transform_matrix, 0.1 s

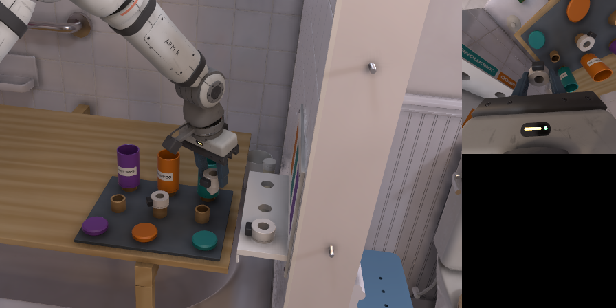R 641 -236 179, 23 -7 -97, 32 95 0, 41. Base. Camera -177 -507 735, 83 24 -50, 32 -95 7
matrix: -0.918 0.319 0.234 0.641 0.311 0.948 -0.074 -0.236 -0.245 0.004 -0.969 0.179; gripper: 0.041
base: 0.000 0.000 0.000

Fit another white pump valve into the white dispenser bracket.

matrix: -0.851 0.479 0.215 0.619 0.464 0.878 -0.119 -0.251 -0.245 -0.002 -0.969 0.196; gripper: 0.031
